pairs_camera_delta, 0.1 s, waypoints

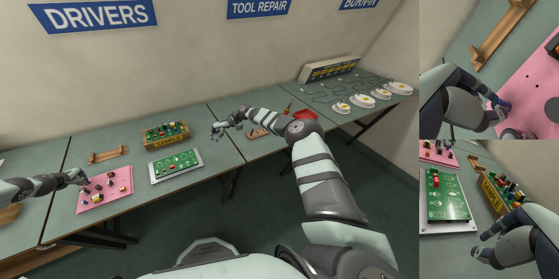R 27 -3 722, -25 86 44, -93 -34 14, 4, tips 13 27 104, 13 51 106, 6 37 62, -9 34 55. L -574 192 646, 0 65 76, 40 69 -60, 5, tips 13 -25 104, 13 -49 105, 5 -36 62, -9 -34 54. Base. Camera 650, 0 -66 -76

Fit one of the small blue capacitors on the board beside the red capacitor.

R: position x=+0 y=+0 z=+0 grip=+1 thumb thumb_x=+0 thumb_y=+0 thumb_z=+0 index index_x=+0 index_y=+0 index_z=+0 middle middle_x=+0 middle_y=-1 middle_z=+0 ring ring_x=+0 ring_y=+0 ring_z=+0 | L: position x=+2 y=-7 z=-8 rotation rx=+0.1 ry=+0.3 rz=+0.4 grip=-5 thumb thumb_x=+1 thumb_y=-10 thumb_z=-3 index index_x=+2 index_y=+9 index_z=-3 middle middle_x=+0 middle_y=+0 middle_z=-4 ring ring_x=+0 ring_y=+0 ring_z=-2 | base forward=+0 left=+0 turn_left=+0.0
